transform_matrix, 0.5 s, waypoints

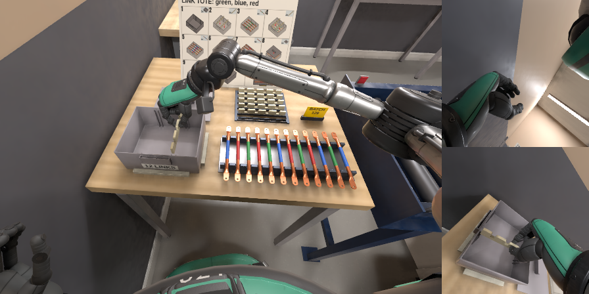R 478 36 110, 8 6 -100, 29 95 8, 0, tips 15 39 124, 17 56 125, 6 44 65, -9 41 58, -21 38 54. L 205 245 193, 65 -45 61, -16 -87 -46, 21, tips 15 -29 124, 21 -64 126, 4 -65 125, -12 -65 122, -28 -67 110. Base. Head -10 49. Camera 114 -13 481, 58 -11 -81, -17 -99 1
right matrix: -0.954 0.290 0.080 0.478 0.295 0.954 0.058 0.036 -0.059 0.079 -0.995 0.110; gripper: 0.000; thumb: 0.015 0.039 0.124; index: 0.017 0.056 0.125; middle: 0.006 0.044 0.065; ring: -0.009 0.041 0.058; little: -0.021 0.038 0.054
left matrix: -0.743 -0.164 0.649 0.205 -0.200 -0.871 -0.449 0.245 0.639 -0.463 0.614 0.193; gripper: 0.021; thumb: 0.015 -0.029 0.124; index: 0.021 -0.064 0.126; middle: 0.004 -0.065 0.125; ring: -0.012 -0.065 0.122; little: -0.028 -0.067 0.110
base: 0.000 0.000 0.000
head: -0.168 0.850

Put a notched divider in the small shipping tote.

right matrix: -0.953 0.303 0.027 0.478 0.304 0.951 0.062 0.036 -0.007 0.068 -0.998 0.099; thumb: 0.016 0.048 0.121; index: 0.018 0.048 0.122; ring: -0.010 0.040 0.058; little: -0.020 0.038 0.054
